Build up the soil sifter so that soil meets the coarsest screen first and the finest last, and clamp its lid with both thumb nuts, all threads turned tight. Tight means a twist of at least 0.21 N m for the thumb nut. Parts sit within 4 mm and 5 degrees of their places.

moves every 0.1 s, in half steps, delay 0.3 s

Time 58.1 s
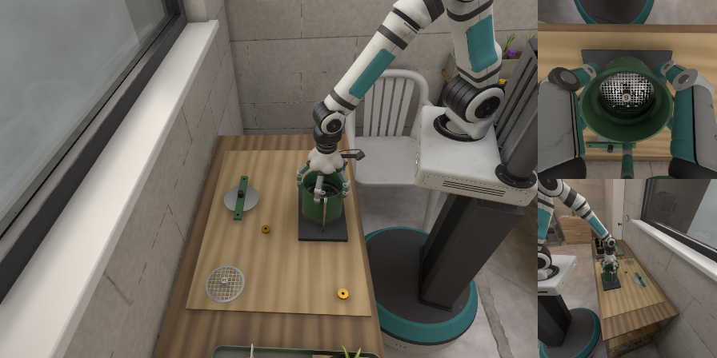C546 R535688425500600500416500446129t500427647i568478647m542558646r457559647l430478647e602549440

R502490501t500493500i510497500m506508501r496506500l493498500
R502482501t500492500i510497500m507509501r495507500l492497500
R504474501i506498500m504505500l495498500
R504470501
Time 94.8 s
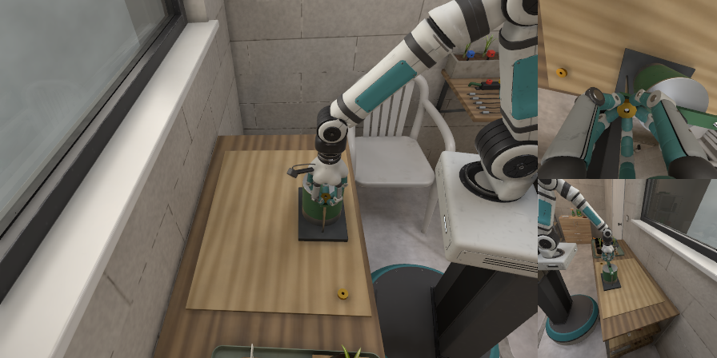C546 R533678403500600500581500559024t500479646i518494646m511515646r488516646l481493646e607545394

hold
hold
Rt500512494i484508491m492485491r507485491l517506490
R501500503500502500500t500506497i492504496m496493496r504493496l508503496
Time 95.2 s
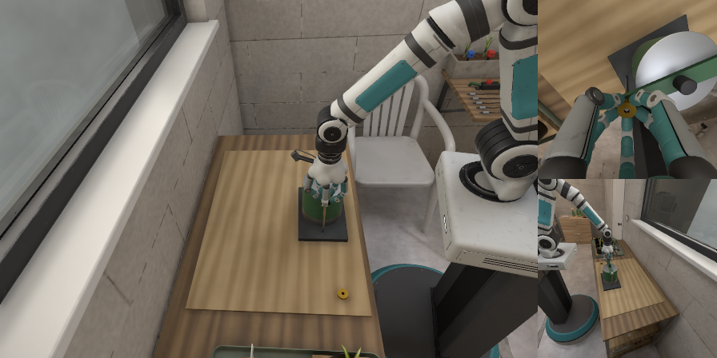C546 R534678403500600500600500507024t500479646i518494646m511515646r488515646l481493646e607545394

R501500503500504500500t500499500i499500500m500499500r501500500l501500500
R502500501499506502500i501500500m501500500r500501500l500499500
Rt500499500m501500500r499500500l500499500
R503500503500488500500i501500500m500501500r499500500l499499500
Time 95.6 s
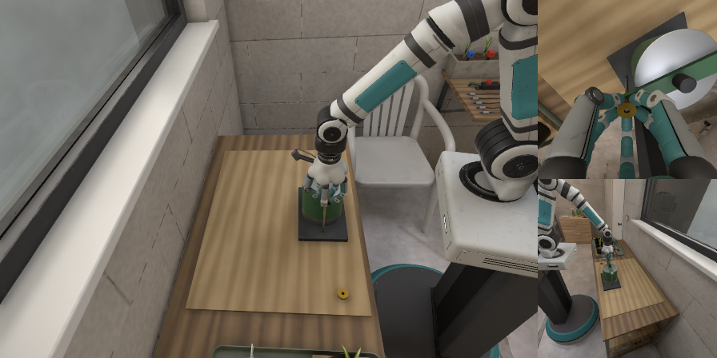C546 R533678403500600500600500506025t500479646i518494647m511516647r488516646l480493646e607545394

R501500503500466500500t500499500m500501500r499501500
R502498501500436500500t500495499i506499499m503505499r496505499l495499499
R502498501500410500500t500493500i507498499m505506499l494499499
R502498501500398500500t500496501i506498500m504505500r497504500l495499500
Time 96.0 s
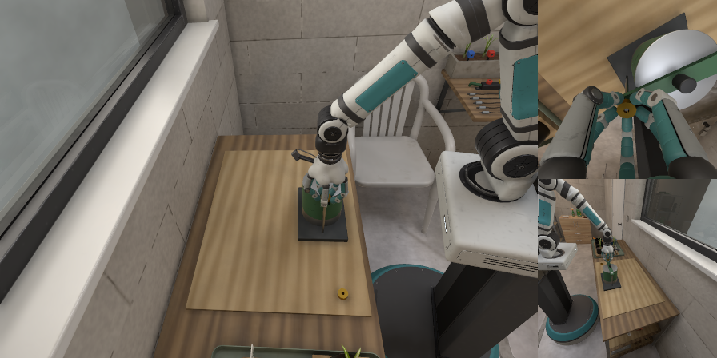C546 R534678403500600500599500516028t500477646i520493647m512517647r487517647l479492647e607545394

R504498501500396500500t500499501r499502501
R503498503500396500500
R501498503499396502500
R502498501499396502500
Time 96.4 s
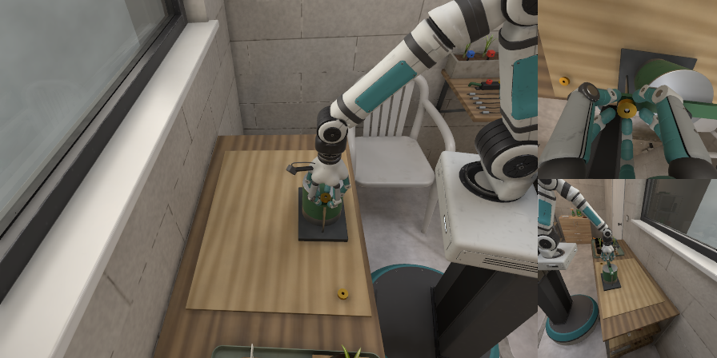C546 R534678403500600500564500577040t500471646i526492646m516523646r483522646l474491646e607545394

R502498501500396500500
R502498501500396500500
R502498501500396500500
R504498501500398500500
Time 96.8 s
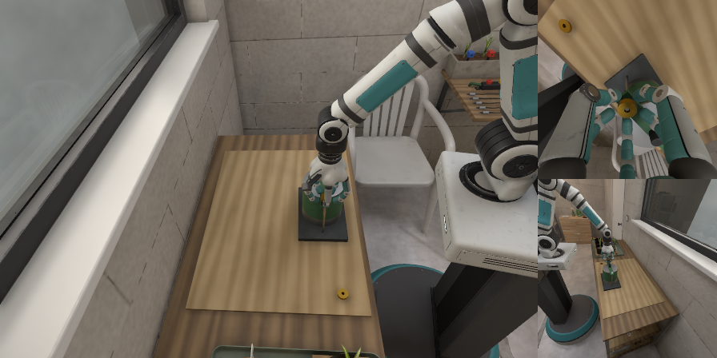C546 R533678403500600500490500600040t500472646i526491647m516523647r483522647l473491646e607545394

R504498501500398500500
R504498501500396500500
R501498503500396500500
R501498503500396500500
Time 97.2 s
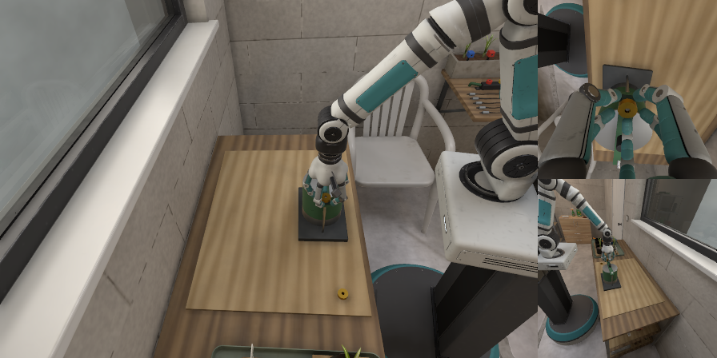C546 R534678403500600500423500564040t500472646i526491647m516523647r483522647l473491646e607545394

R502498501500396500500
R504498501500396500500
R504498501500396500500
R502500501500396500500
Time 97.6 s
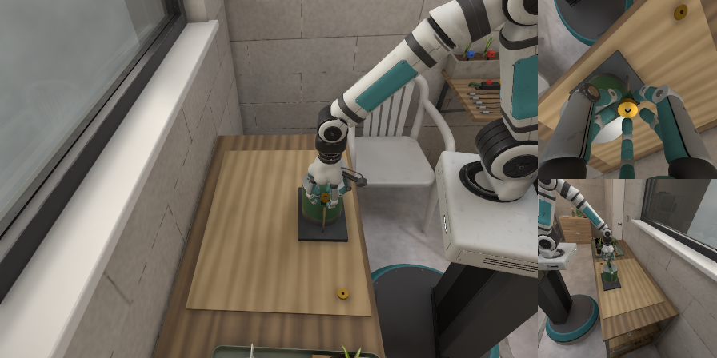C546 R533678403500600500400500491040t500472646i526491647m516523647r483522647l473491646e607545394

R502500501500396500500
R502498501500396500500
R504498501500396500500
R504498501500396500500
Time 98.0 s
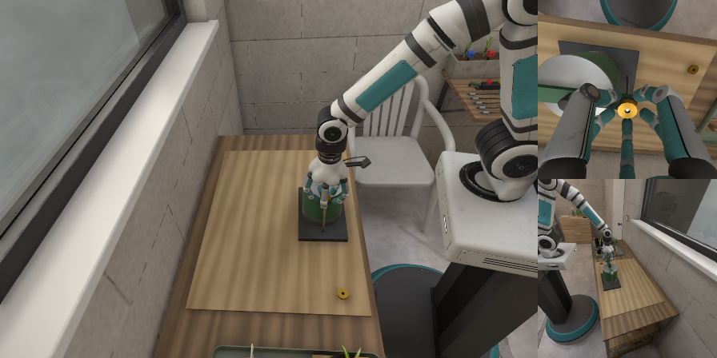C546 R533678403500600500436500423040t500472646i526491647m516523647r483522647l473491646e607545394

R502498501500396500500
R502498501499396502500
R502498501499396502500
R504498501500398500500
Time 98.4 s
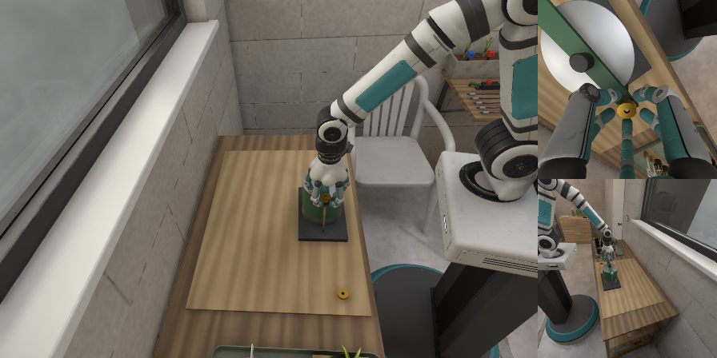C546 R534678403500600500509500400040t500472646i526491647m516523647r483522647l473491646e607545394

R503498503500398500500
R501498503500396500500
R502498501499422502500
R504498501499466502500
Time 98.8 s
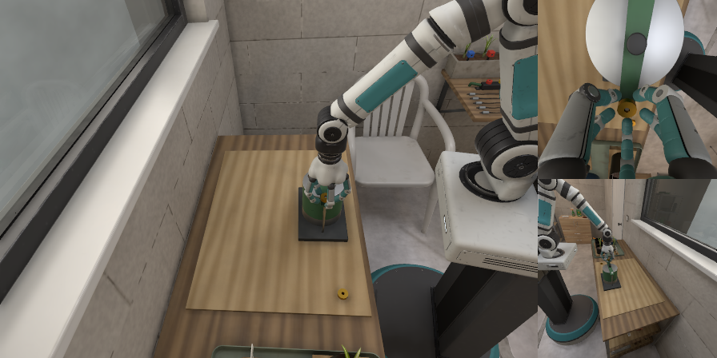C546 R534678403500600500576500436040t500472646i526491647m516523647r483522647l473491646e607545394

R504498501500492500500
hold
hold
hold
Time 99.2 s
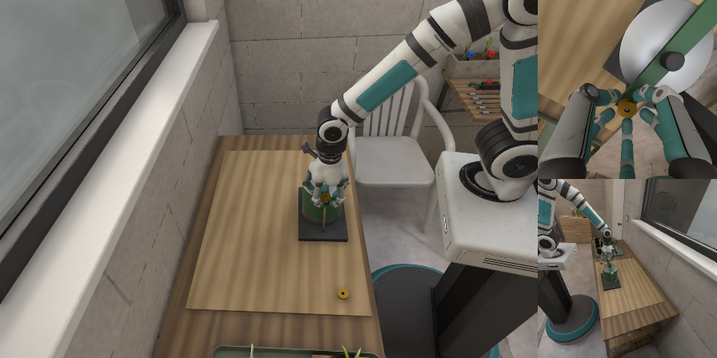C546 R534678403500600500594500466040t500472646i526491647m516523647r483522647l473491646e607545394

hold
R501500503
hold
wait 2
Rt500503500i496501500m498497500r503497500l503501500
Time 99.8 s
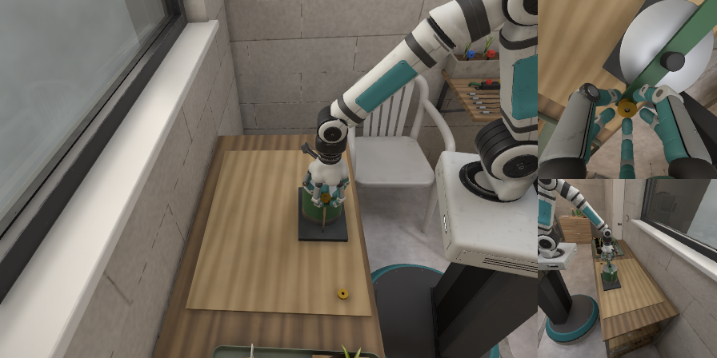C546 R533678403500600500594500466040t500472646i526491647m516523647r483522647l473491646e607545394

Rt500505500i495502500m497496500r503496500l504502500
Ri495502500m497496500r503496500l504502500
Rt500505500i495502500m497496500r503495500l504502500
Rt500505500i495502500m497496500r503496500l505502500
Rt500505500i494502500m497495500r504495500
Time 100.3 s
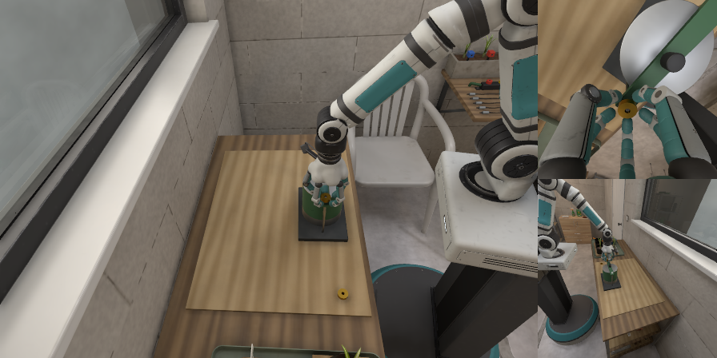C546 R533678403500600500594500466034t500475646i523493647m515520647r486520647l476492647e607545394

Rt500503500i499500499m497495500r501499499l505501500
Rt500503498i493502496m497495497r504495496l505501497
Rt500508495i486504492m493490492r508489492l512504493
Rt500513493i480506489m489485489r512484489l518506489
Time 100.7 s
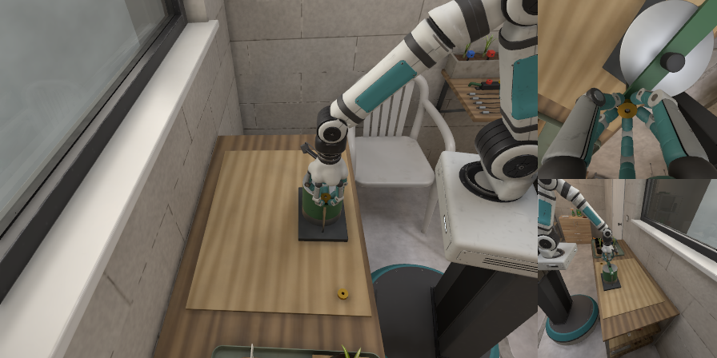C546 R533678403500600500594500466025t500480647i520494648m512517648r488517648l479493647e607545394

R503496503500528500500
R504496501500572500500l517505490
R502496501500598500500
R502496501500604500500l517504490
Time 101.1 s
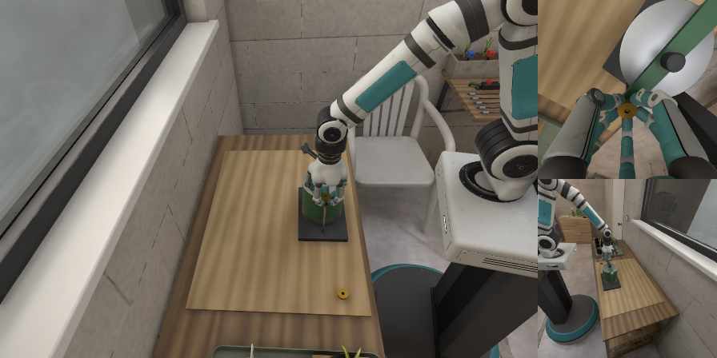C546 R533678403500600500593500464023t500481646i519494647m512515646r488515646l481494646e607545394

R504496501500606500500
R503496503500606500500
R503496503500606500500
R504496501500606500500m488487490l517503490
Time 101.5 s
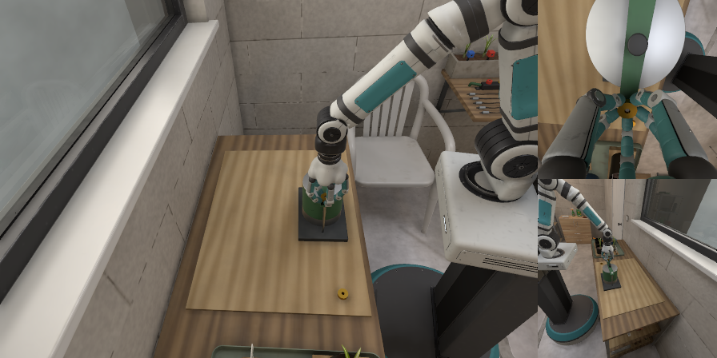C546 R533678403500600500546500411023t500481646i519494647m512515646r489515646l481495646e607545394

R504496501500606500500
R502496501500606500500
R502496501500606500500
R503496503500606500500
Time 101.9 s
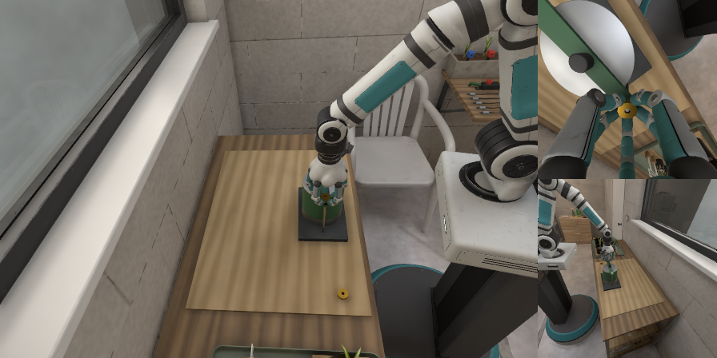C546 R533678403500600500469500405023t500481646i519494647m512516646r488515646l481494646e607545394

R503496503500606500500
R504496501500606500500
R504496501500606500500
R504496501500606500500
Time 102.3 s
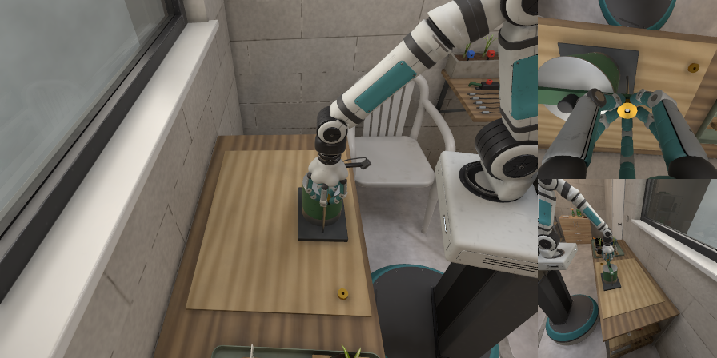C546 R533678403500600500410500456023t500481646i519495647m511516646r488515646l481494646e607545394

R504496501502606501500
R503496503502604501500
R503496503499604502500
R504496501499606502500
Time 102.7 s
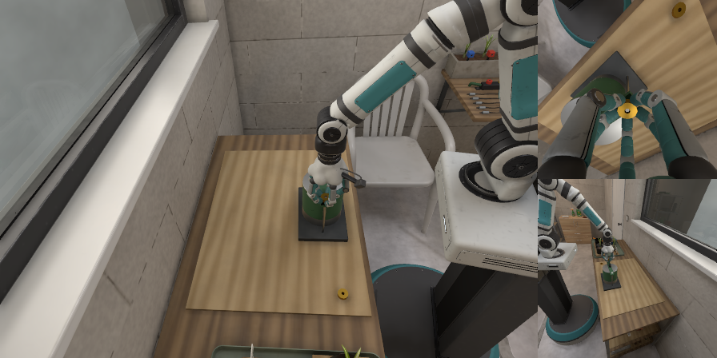C546 R533678403500600500406500534023t500481646i519495647m511516646r488515646l481494646e607545394

R504496501500606500500t500512493i481504489r511486491l517503491
R502496501500606500500
R502496501500606500500
R504496501500606500500
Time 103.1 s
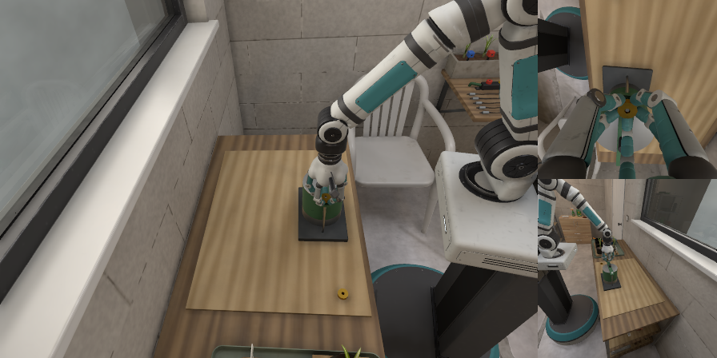C546 R533678403500600500458500591023t500481646i519495647m512516646r488515646l481494646e607545394

R504496501500606500500
R504496501500606500500
R504496501499606502500
R502496501499606502500
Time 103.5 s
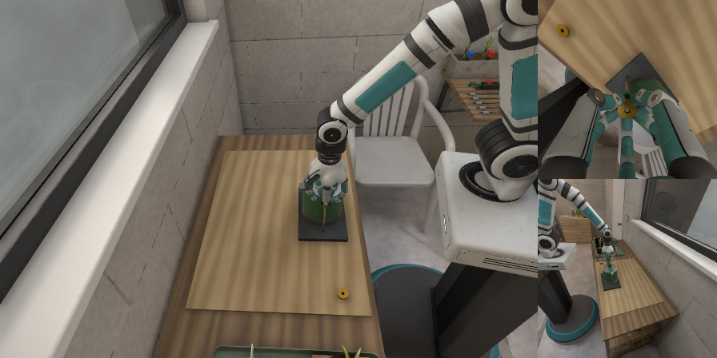C546 R533678403500600500536500593023t500481646i519494647m512515646r488515646l481494646e607545394

R502496501500606500500
R502496501500592500500
R502496501500552500500
R502496501500518500500
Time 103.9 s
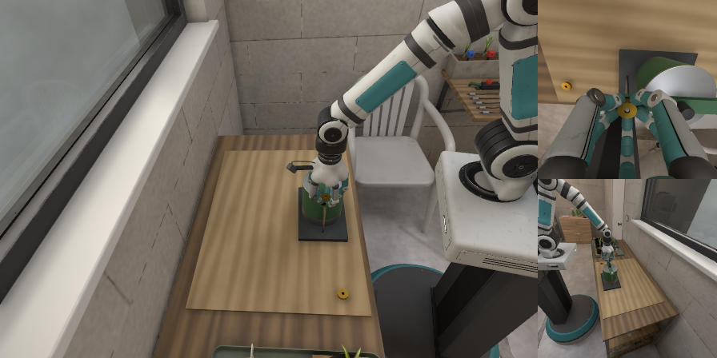C546 R533678403500600500592500540023t500481646i519494647m511515646r488515646l481494646e607545394

hold
hold
hold
R504496501500502500500t500511494i483503491m489489492r510488492l516503492
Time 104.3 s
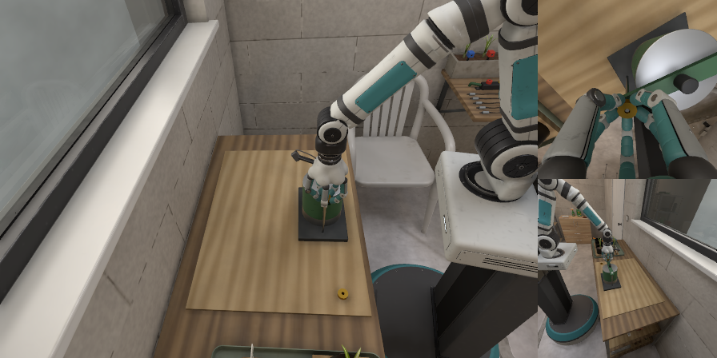C546 R533678403500600500600500507023t500481646i519494647m511515646r488515646l481494646e607545394

R504496501500504500500t500505498i492501497m495495497r505494497l507501497
R502496501500504500500t500499500i500501500m501500500r500500501l501500500
Ri501500500r500501500l499500500
R503498503499488502500m500500499r500500499
R503498503499468502500t500500499i500500499m500501499r499500499l499499499
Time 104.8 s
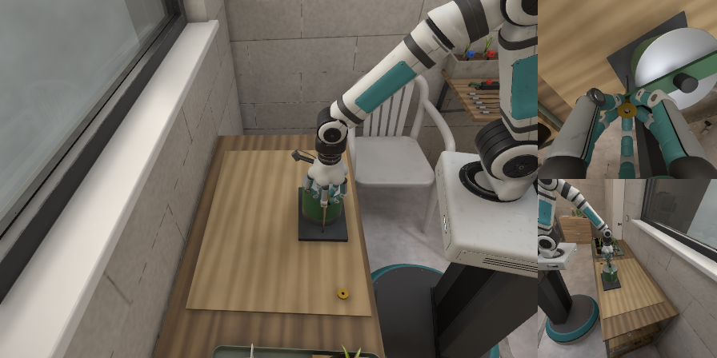C546 R533678403500600500600500505024t500480646i519494647m512516647r488516647l480494646e607545394

R502498501500436500500t500498499i501499499r499501499l499499499
R502498501500410500500t500494499i506497499m503505500r497506499l495498499
R504498501500400500500t500493500i507497499r497507499l495498500
R503498503500396500500t500496501i505498500m503504500r497505500l496499501
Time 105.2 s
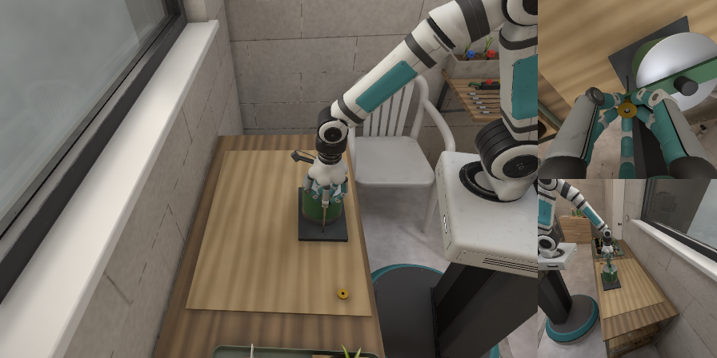C546 R533678403500600500598500522027t500479646i521494647m513517646r486517647l479493646e607545394

R504500501500396500500r499502501
R502500501500396500500i500500501
R502498501500396500500
R501498503500396500500
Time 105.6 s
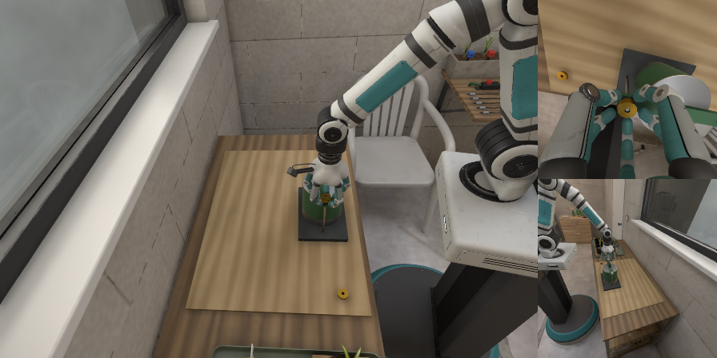C546 R533678403500600500556500583039t500472646i527491646m516522646r483523646l474491646e607545394

R503498503500396500500
R504498501500396500500
R502498501500396500500
R502498501500396500500
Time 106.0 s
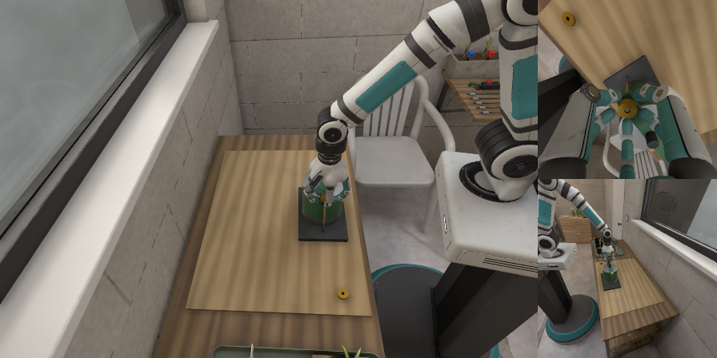C546 R533678403500600500481500598040t500472646i527491647m516522646r483523647l473491647e607545394

R502498501500396500500
R504498501500396500500
R503498503500398500500
R501498503500398500500
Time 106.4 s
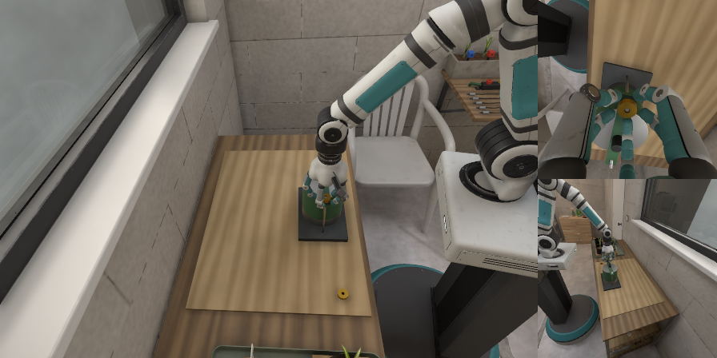C546 R533678403500600500417500556040t500472646i527491647m516522646r483523647l473491647e607545394

R502498501500396500500
R502498501500396500500
R504498501500396500500
R504498501500396500500
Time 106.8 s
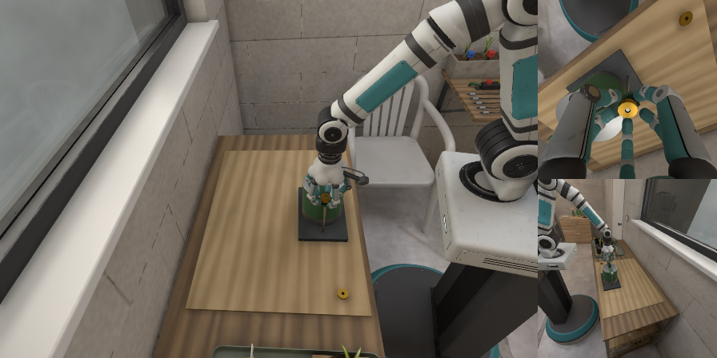C546 R533678403500600500402500481040t500472646i527491647m516522646r483523647l473491647e607545394

R504498501500396500500
R501498503500396500500
R501500503500396500500
R502500501500396500500
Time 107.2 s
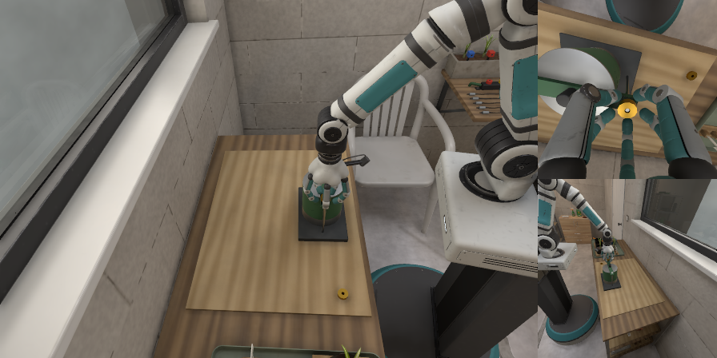C546 R534678403500600500444500417040t500472646i527491647m516522646r483523647l473491647e607545394

R504498501500396500500
R504498501500396500500
R504498501499396502500
R502498501499396502500
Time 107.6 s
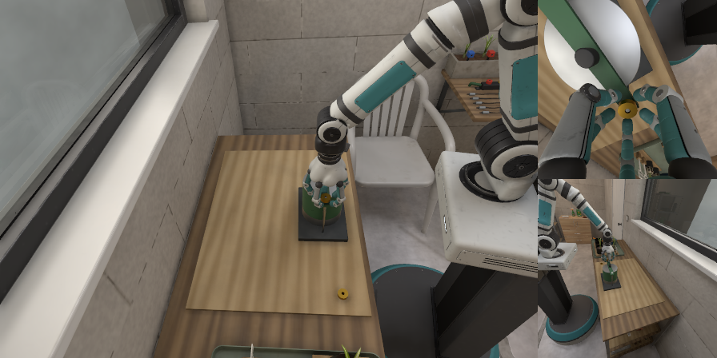C546 R533678403500600500519500402040t500472646i527491647m516522646r483523647l473491647e607545394

R501498503500398500500
R501498503500424500500
R504498501500466500500
R504498501
